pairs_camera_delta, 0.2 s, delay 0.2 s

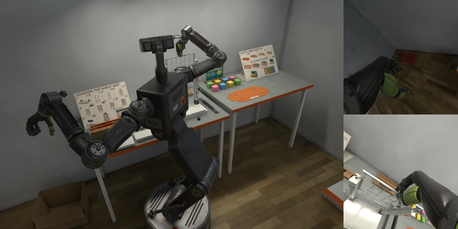R 64 -455 1774, 8 82 57, -41 -49 77, 0, tips 15 39 124, 24 53 126, 6 53 125, -10 43 56, -22 42 51. L -595 81 1085, -2 83 56, 98 13 -17, 56, tips 15 -11 124, 21 -82 125, 4 -83 125, -13 -82 122, -27 -85 109. Base. Camera 1798, -7 -84 -53

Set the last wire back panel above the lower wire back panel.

R: position x=+5 y=+48 z=+30 thumb thumb_x=+1 thumb_y=+10 thumb_z=-4 index index_x=-1 index_y=-5 index_z=-2 middle middle_x=-1 middle_y=-4 middle_z=-2 ring ring_x=+0 ring_y=-1 ring_z=+0 little little_x=+0 little_y=+0 little_z=+0 | L: position x=+0 y=+0 z=+0 rotation rx=-0.1 ry=+0.0 rz=+0.0 grip=+1 thumb thumb_x=+0 thumb_y=+1 thumb_z=+0 index index_x=+0 index_y=+0 index_z=+0 middle middle_x=+0 middle_y=-1 middle_z=+0 ring ring_x=+0 ring_y=+1 ring_z=+0 little little_x=+0 little_y=+0 little_z=-1 | base forward=+0 left=+0 turn_left=+0.0
